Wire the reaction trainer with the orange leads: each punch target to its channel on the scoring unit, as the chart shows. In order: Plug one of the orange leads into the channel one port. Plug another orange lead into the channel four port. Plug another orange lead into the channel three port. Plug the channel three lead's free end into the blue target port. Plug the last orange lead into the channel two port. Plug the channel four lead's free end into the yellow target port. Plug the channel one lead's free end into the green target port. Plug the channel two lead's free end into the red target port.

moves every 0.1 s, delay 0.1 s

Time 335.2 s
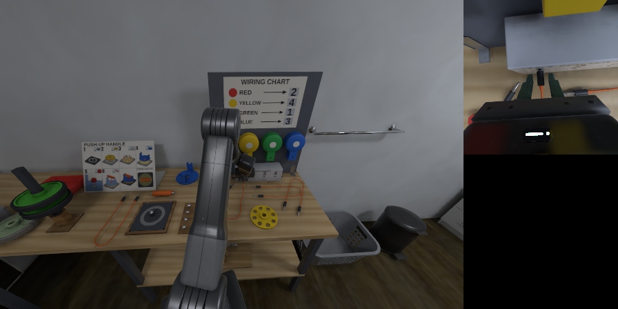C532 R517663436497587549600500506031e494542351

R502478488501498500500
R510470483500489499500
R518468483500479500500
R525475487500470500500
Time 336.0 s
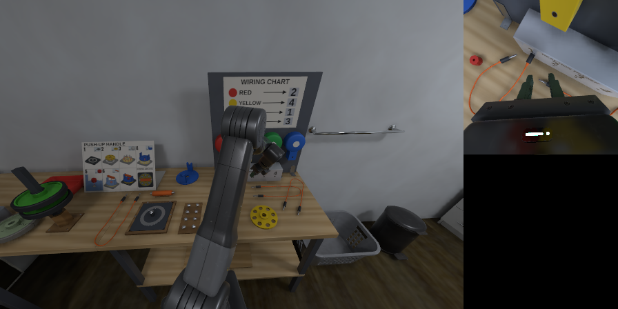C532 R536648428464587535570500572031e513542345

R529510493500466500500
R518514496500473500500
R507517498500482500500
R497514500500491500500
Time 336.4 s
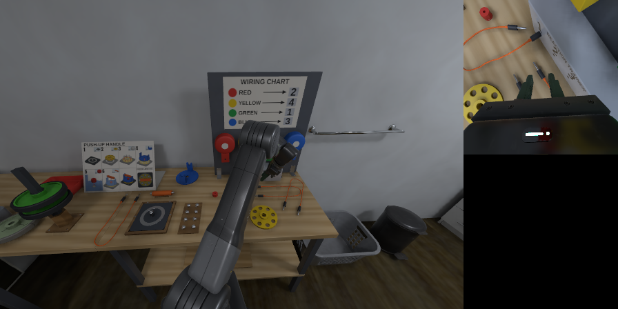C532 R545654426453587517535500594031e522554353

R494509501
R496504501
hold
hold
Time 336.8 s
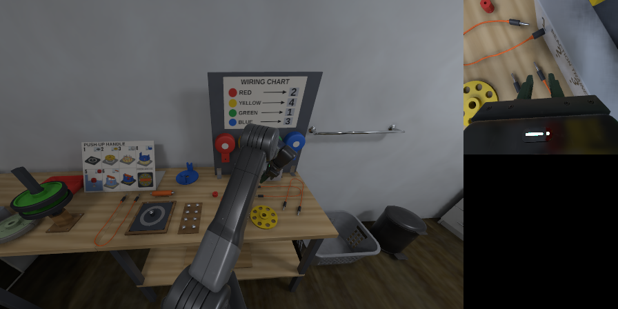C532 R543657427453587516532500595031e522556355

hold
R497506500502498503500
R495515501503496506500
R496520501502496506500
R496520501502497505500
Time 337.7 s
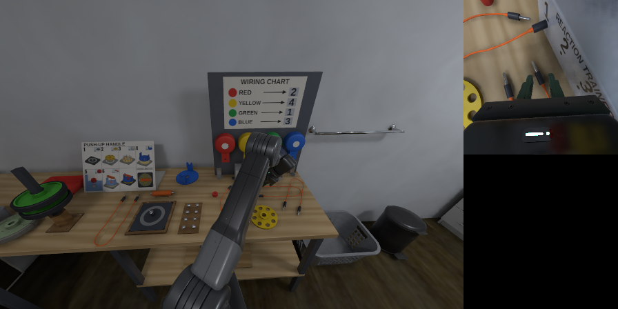C532 R541670428444581515526500596031e527566360

R500502499
hold
hold
R499499499500500500469
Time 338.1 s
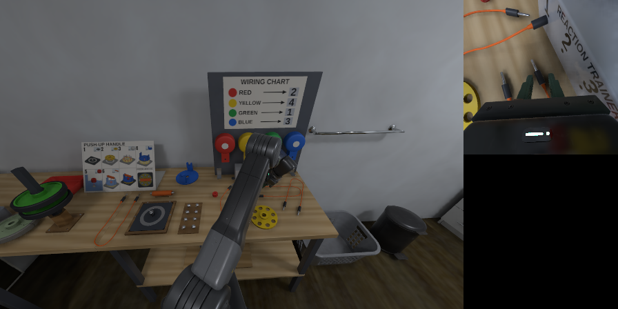C532 R542671428444581515526500596031e527566360

hold
hold
hold
hold
hold
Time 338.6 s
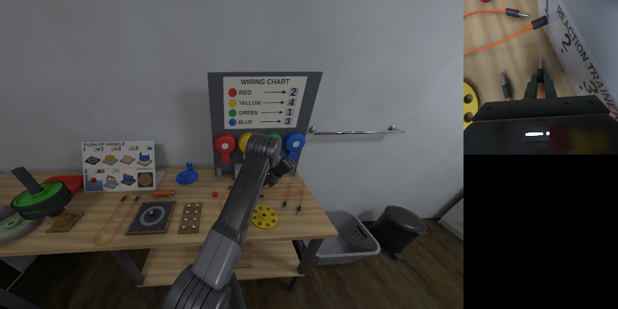C532 R541671428444581515526500596013e527566361

hold
hold
R500491491
R501481483501501500500
R504471473501503500500
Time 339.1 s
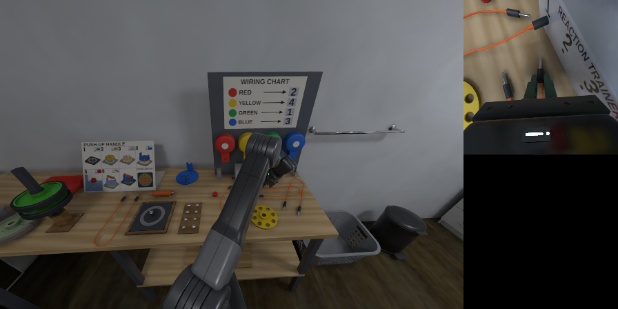C532 R542668425444581516527500596013e526562357

R507467465500507500500
R513469459500516500500
R521473456500525501500
R527479460500532501500
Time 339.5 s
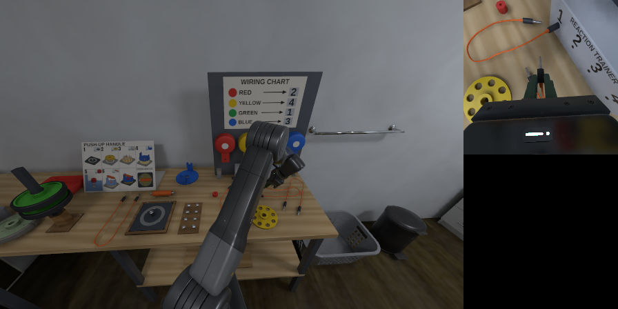C532 R547655410448581527545499590013e526545341

R529485470499535500500
R529492490499536500500
R529498510500537499500
R529505529500537499500
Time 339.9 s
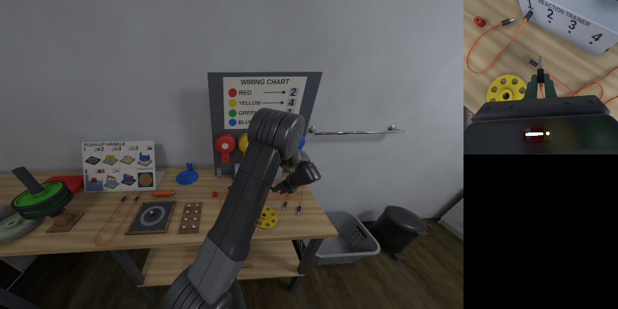C532 R560650402468581550585500553013e525537330

R526510542500534500500
R518516544500526500500
R510519540500516499500
R504518532500508499500
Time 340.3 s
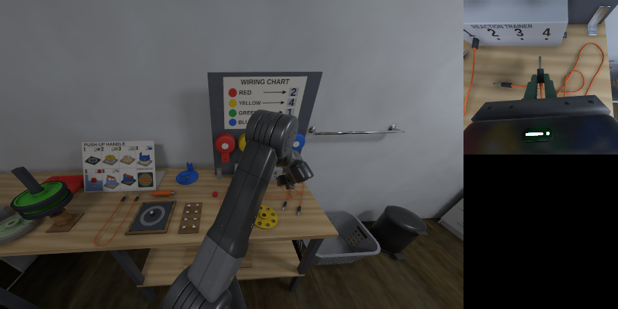C532 R570656418493581558599501511013e525543340

R500516523
R498511515
R498506508
R499502503
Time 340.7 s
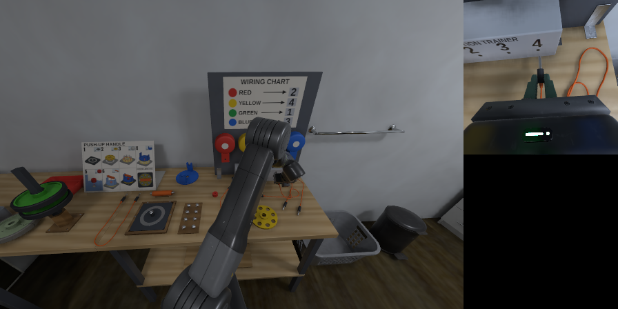C532 R570662428496581558600500506013e525549346

hold
R499499500
hold
hold
hold
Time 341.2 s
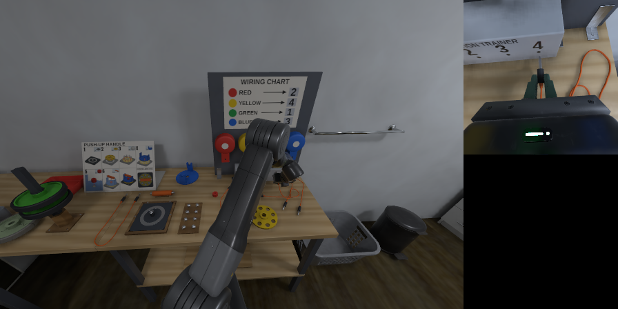C532 R570663428496581558600500507013e525549346

R499499502
R498499505
R498499507
R499499508
R499499509
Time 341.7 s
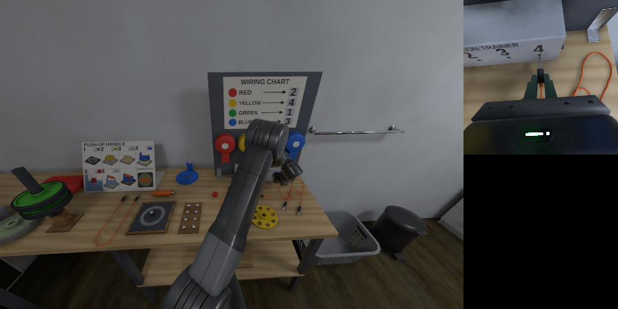C532 R570663431496581558600500507013e525550348

R499499509
hold
R499499501
hold
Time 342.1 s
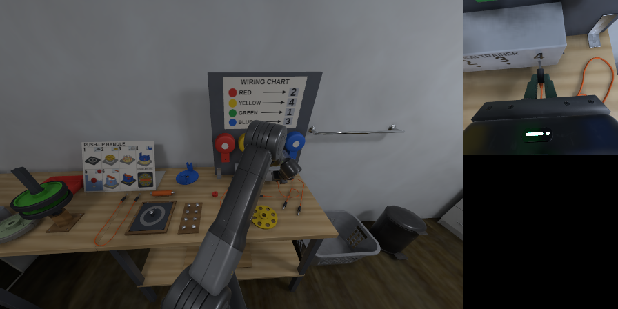C532 R570663434496581558600500507013e525551349

hold
R499499507
R498499512
R498499515
R498499516
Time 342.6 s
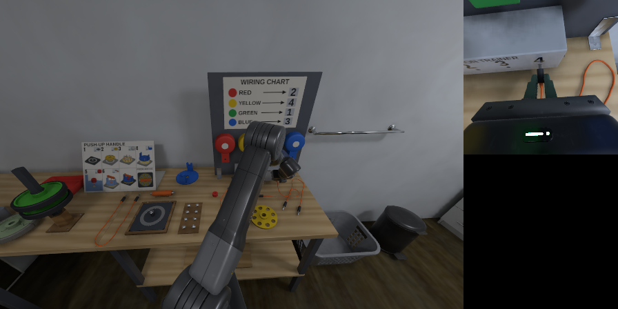C532 R569663437496582557600500507013e524553351

R498499517
R499499512
R499499511
R499499510
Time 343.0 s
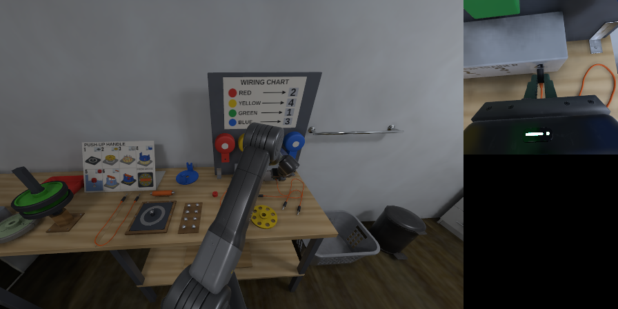C532 R569663440496583556600501507013e524554353

R499499505
R499499501
R499499500503501499500
R498499500
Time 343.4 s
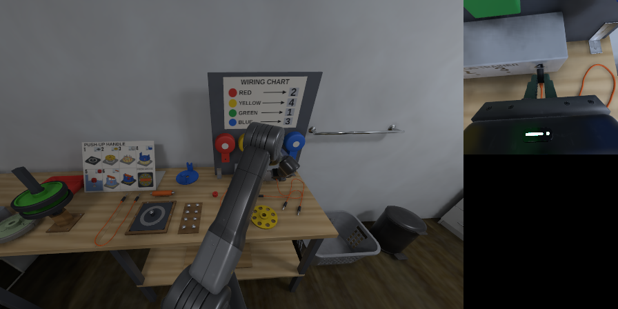C532 R570663439497581558600500506013e524553351

hold
hold
R499499499500500500500
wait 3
R500499499500500500519
hold
R499499499501499500500
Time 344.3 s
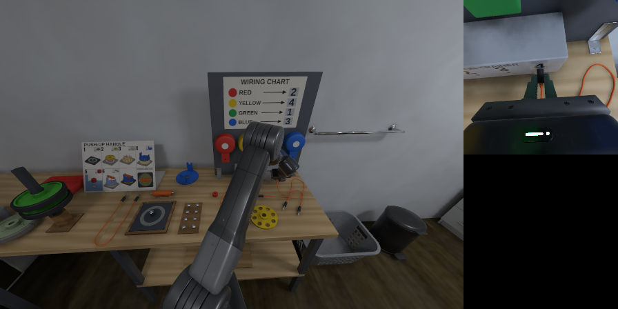C532 R570663438497581558600499506013e524553351

hold
hold
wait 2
R500499498
hold
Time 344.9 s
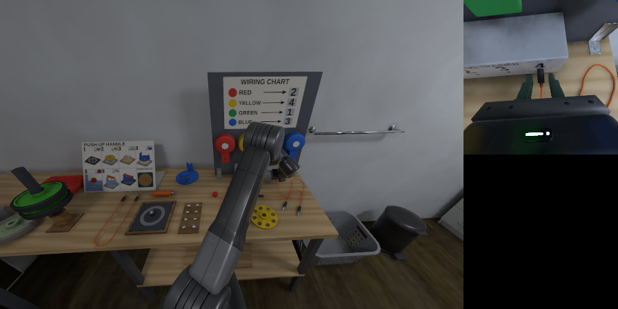C532 R569663438497581559600499507032e524553351

hold
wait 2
R499498499
R498498500
hold
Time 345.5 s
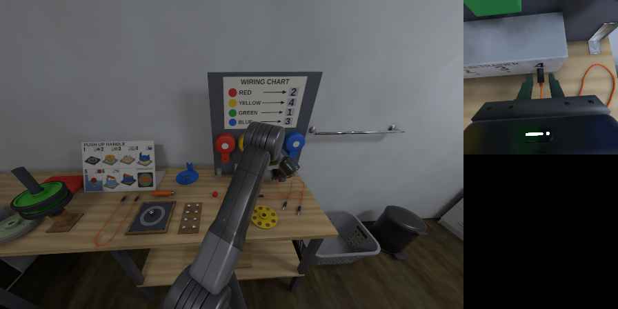C532 R569663438497581559600499507032e524553351

hold
hold
R500489493500501500500
R501479486500503500500
R503472476499511500500
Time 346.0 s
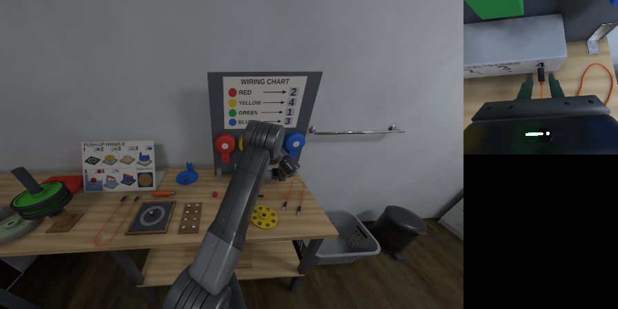C532 R569658436498581559600499504032e523550348

R505474469497520500500
R505482470496525501500
R506493474496528501500
R506498476496529501500
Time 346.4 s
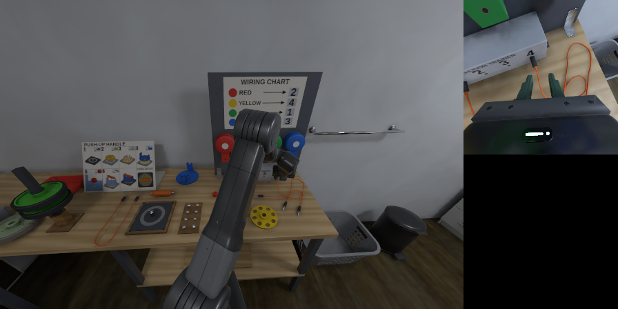C532 R572651423517584552595500469032e516540341

R505498476496530501500
R504498475496530502500
R504498474497532502500
R505497472497534503500
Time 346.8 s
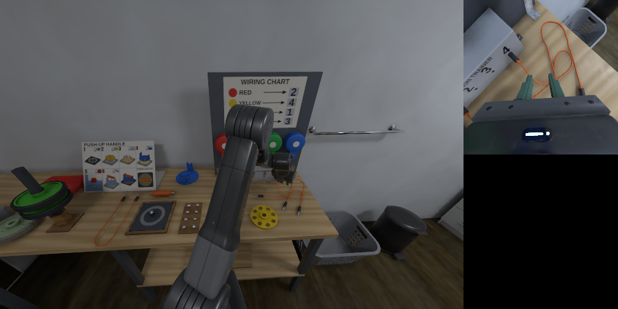C532 R575650412534587534571500430032e511537339

R504497472497536504500
R504498472498538504500
R503499475499538503500
R502499479499538503500
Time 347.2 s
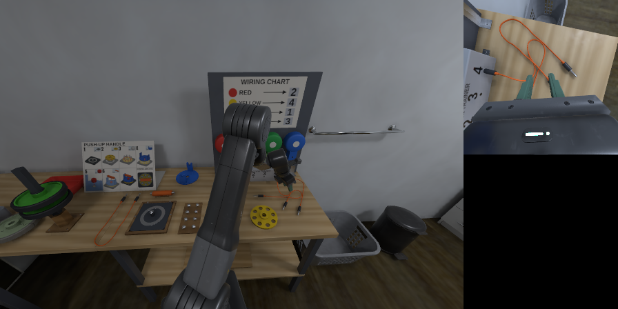C532 R577649401541591509522500402032e510537339

R501499483499539503500
R500500486500539503500
R500500490501538502500
R500501494500538501500
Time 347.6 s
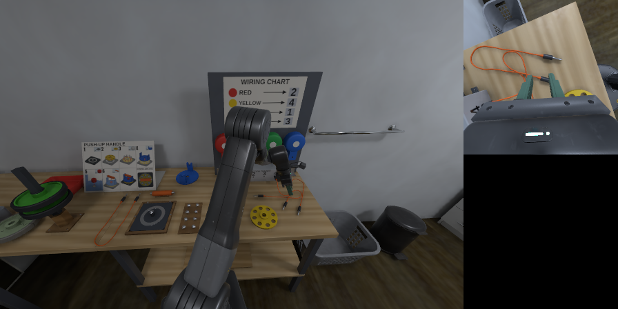C532 R577650395536592486463500407032e512541344

R499501498500538501500
R498501501500538500500
R498501504500538500500
R498502506500538500500
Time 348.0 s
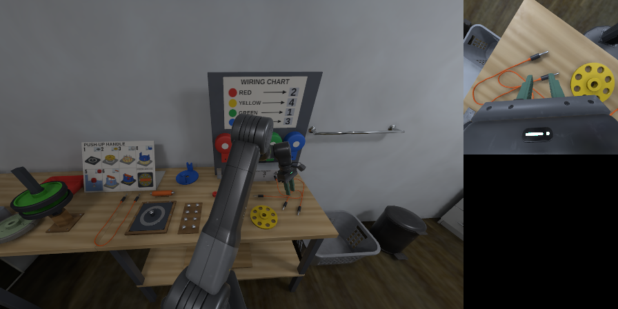C532 R577650395521592468418499443032e517549351

R498502507499538500500
R497502509499538500500
R496502509500537499500
R497503507499534500500
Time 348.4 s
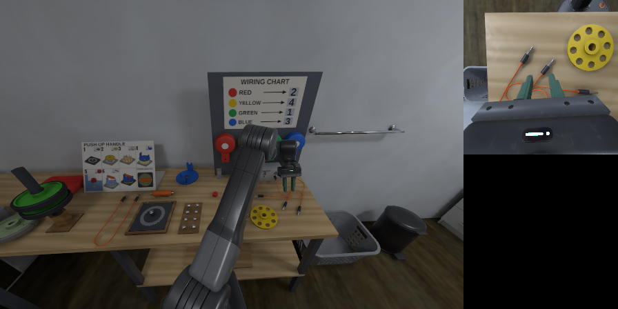C532 R576652399500592461400500499032e522559357

R496507500495526501500
R495512492492517502500
R495511490493509502500
R497507490494503501500
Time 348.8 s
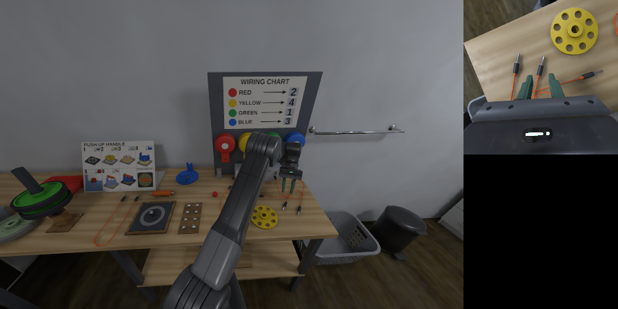C532 R574656398486588454404499527032e527567360

R498503494
hold
hold
R501499498500492500500
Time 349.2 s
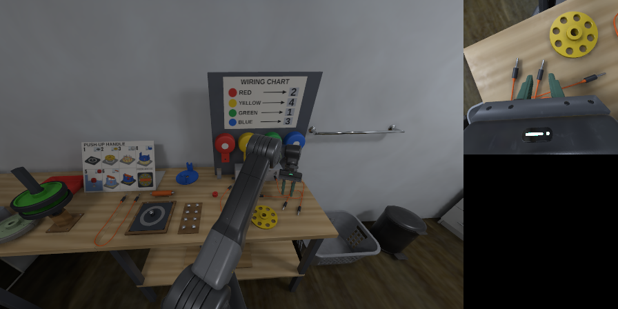C532 R574657397486586452404500528032e527568361

R503498497500484500500
R503498496500475500500
R504498495501468500500
R506497495501464500500
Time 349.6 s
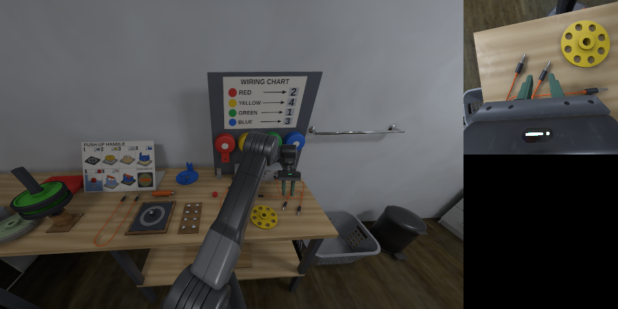C532 R575657395504587450400499492032e523563360

R506497495500462500500
R506497497500461499500
R506497497500461499500
R505497498500461500500
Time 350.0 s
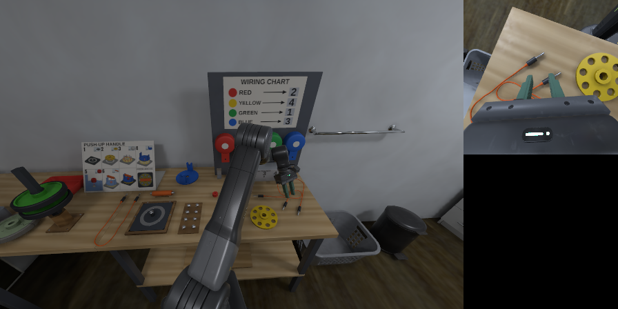C532 R579656394531586461422500437032e516553355

R504497498500461500500
R504497498501462500500
R503497499501462500500
R503497500500461500500
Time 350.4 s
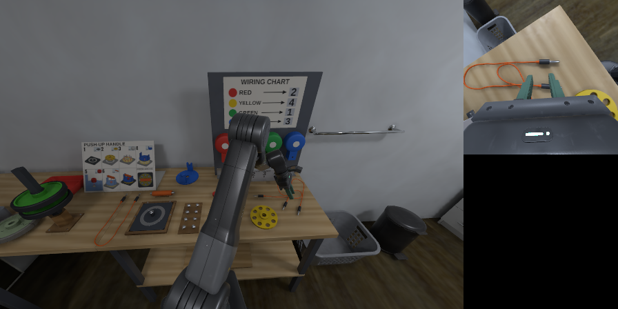C532 R581655394548587485472499404032e513544347

R502497500500461500500
R501497500501462500500
R500498499501462500500
R499498500500465500500
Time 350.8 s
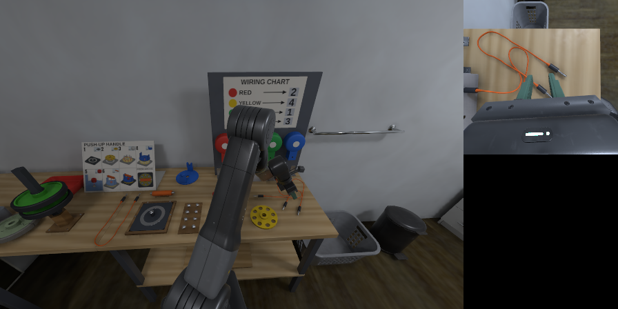C532 R581655395548587515531499405032e514537338

R499498501500468500500
R499498501501471500500
R499498500500475500500
R498499499499478500500
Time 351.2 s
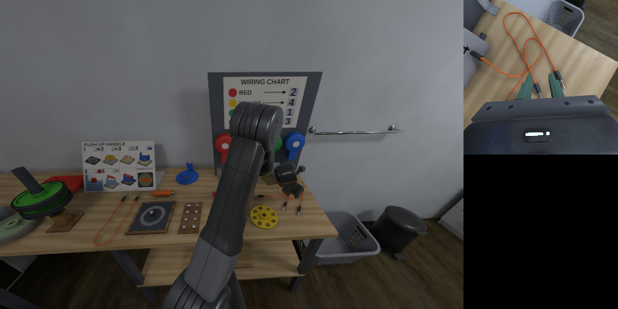C532 R581654395537586534569500428032e515535333

R497500500500478500500
R497499501500478500500
R496499501499476500500
R496500501499473501500
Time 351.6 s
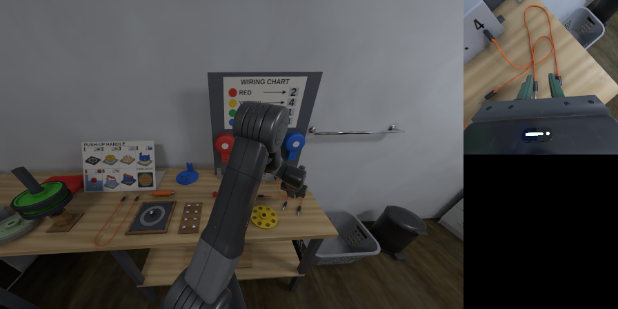C532 R580654395523587544589499455032e518534330

R496500502500469501500
R495499502501465500500
R494500501500462500500
R494501501500460500500
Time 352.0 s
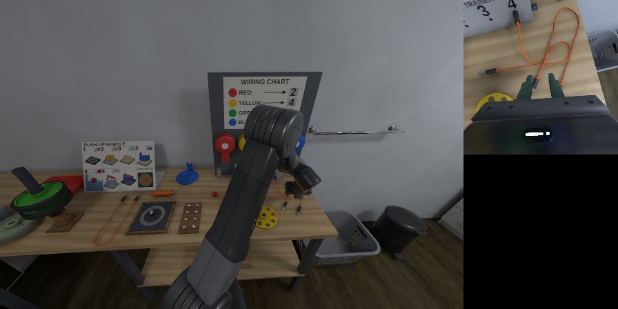C532 R578654397498587550600499505032e526537329

R494501501500460501500
R494501501500461501500
R494502500500461500500
R494502499500461500500
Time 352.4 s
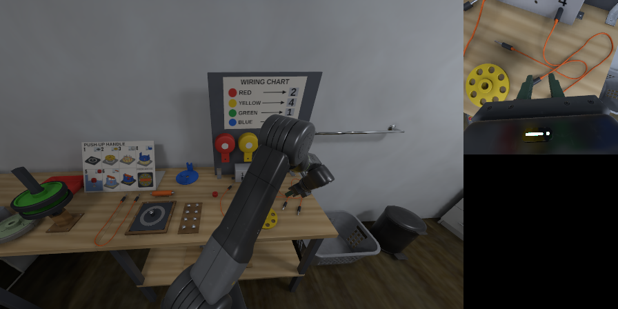C532 R576655397469587540579500562032e534544333

R495501499500461500500
R496501499500461500500
R497502498500461500500
R498502498500462500500
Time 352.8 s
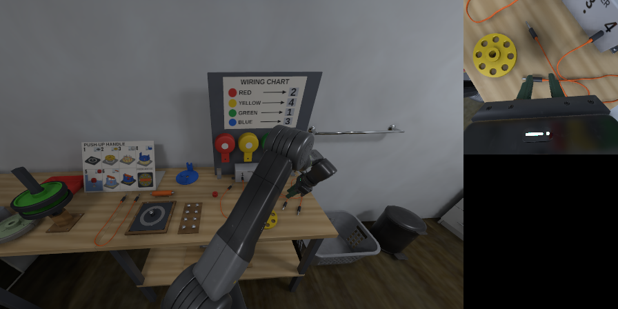C532 R574656397452587515529500596032e539554341

R498501498500462500500
R498501498500461500500
R499501498500462500500
R500501498500464500500
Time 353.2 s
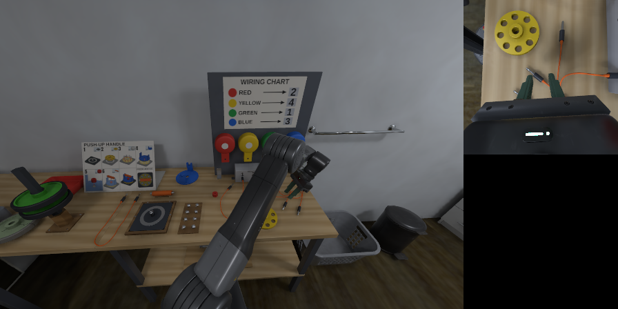C532 R574657396452587486471500596032e538564350

R501501498500468500500
R501501498500473500500
R501500498500480500500
R500500499500488500500
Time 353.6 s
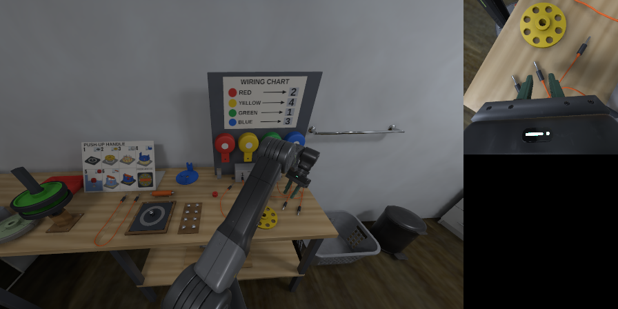C532 R575657396462586467434500575032e536568356

R500499499500494500500
hold
hold
R499499499
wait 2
R498507497
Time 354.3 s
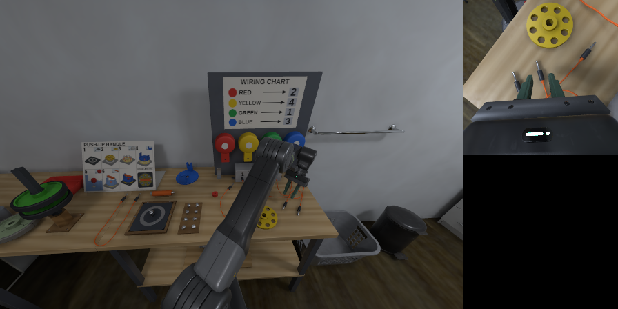C532 R575657396464586465430500572032e535569357

R496516495
R496521495
R496521496
R497519497
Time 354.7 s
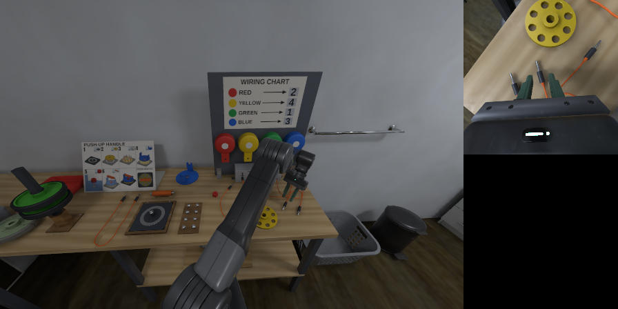C532 R574665394464586465430500572032e536571358

R499515498
R500509499
R500505499
R499502499
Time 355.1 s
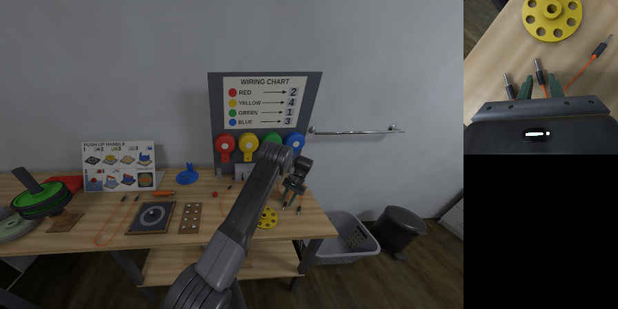C532 R573671394464586465430500572032e536573359

hold
hold
R500499499500500499468
hold
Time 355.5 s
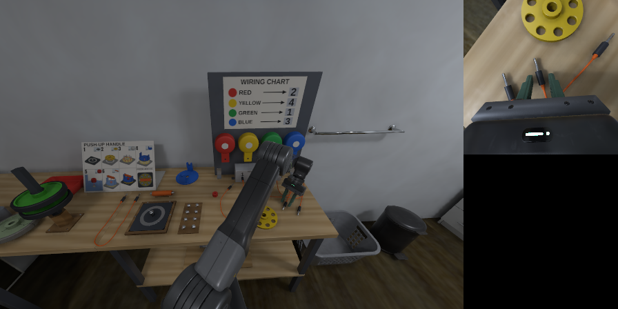C532 R573671394464587465431500572032e536573359

R499499499
hold
hold
hold
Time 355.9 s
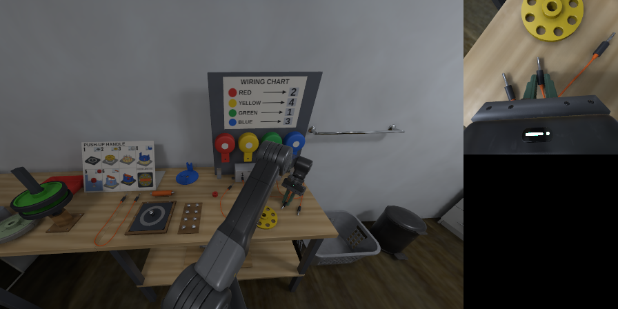C532 R573671394464587465431500572014e536573359

hold
hold
R499487499
R498474498501502500500
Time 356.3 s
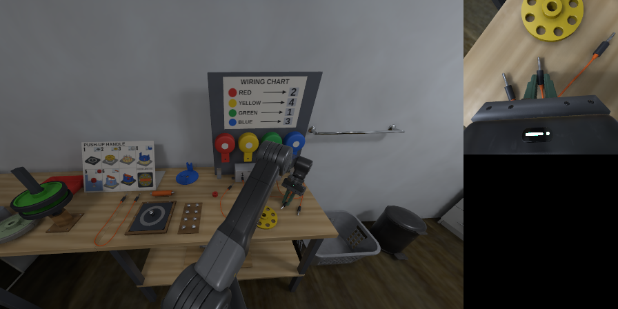C532 R573669394464587465431500572013e536572358

R494464498501513500500
R490462496500524501500
R488471496500533501500
R486483497500538500500
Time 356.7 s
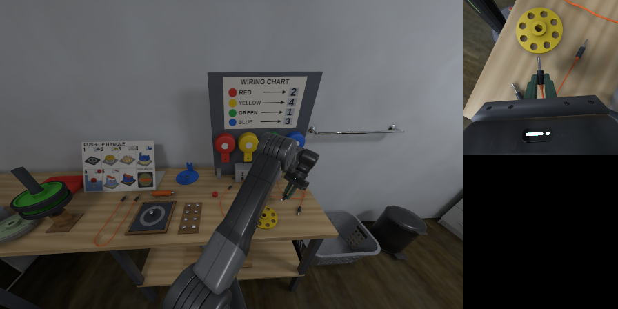C532 R570655393455587479458500591013e535560350

R485488498500539500500
R486489500500540500500
R487492504500540500500
R487494509500539500500
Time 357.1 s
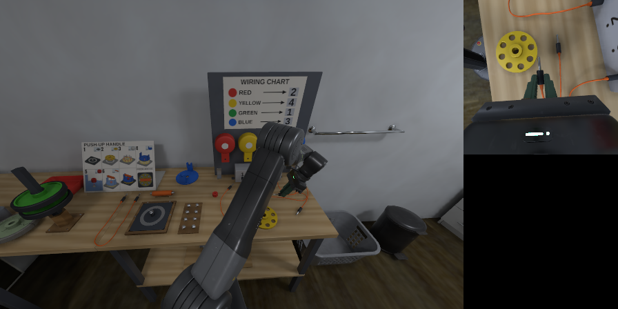C532 R564651394451587509518500598013e532547340

R488496513500540500500
R489498516500540500500
R489501521500540500500
R489503525500540499500
